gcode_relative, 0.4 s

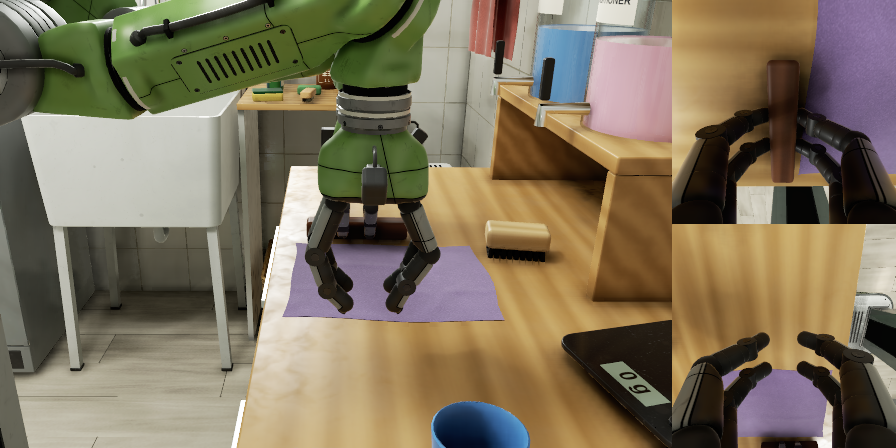R 499 -204 77, 0 -1 -100, -100 0 0, 28, tips 18 -22 146, 18 22 147, -18 22 147, -18 -22 147. L 491 94 22, 0 0 -100, 0 -100 0, 22, tips 18 17 146, 18 -20 146, -18 -20 146, -18 18 146. Base. Camera 477 -707 338, -2 93 -37, 100 2 1

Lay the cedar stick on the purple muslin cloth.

T2 G91 G1 X6.8 Y-30.2 Z33.2 A0.0 B0.0 C29.3 S7.0
